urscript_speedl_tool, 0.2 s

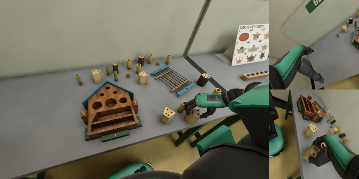R 299 434 251, 0 100 1, -91 0 42, 39, tips 15 21 124, 24 75 125, 7 76 125, -10 41 57, -21 40 52. L -464 107 89, 0 100 0, 32 0 -95, 96, tips 15 12 123, 21 -106 124, 4 -106 125, -13 -107 122, -28 -104 102. Base. Head -28 43. Camera 504, 3 74 67, 100 -4 0

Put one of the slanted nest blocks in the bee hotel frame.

speedl(in_tool([-0.001, 0.000, -0.063, 0.00, 0.00, 0.00]), a=5) # right
rq_move(189) # right
set_thumb([0.000, 0.000, 0.000]) # right
set_index([0.000, 0.000, 0.000]) # right
set_middle([0.000, 0.000, 0.000]) # right
set_ring([0.000, 0.000, 0.000]) # right
set_little([0.000, 0.000, 0.000]) # right
speedl(in_tool([0.000, 0.000, 0.000, 0.00, 0.00, 0.00]), a=5) # left
rq_move(0) # left
set_thumb([0.000, 0.000, 0.000]) # left
set_index([0.000, 0.000, 0.000]) # left
set_middle([0.000, 0.000, 0.000]) # left
set_ring([0.000, 0.000, 0.000]) # left
set_little([0.000, 0.000, 0.000]) # left
set_base([0.000, 0.000, 0.00])
set_head([0.00, 0.00])
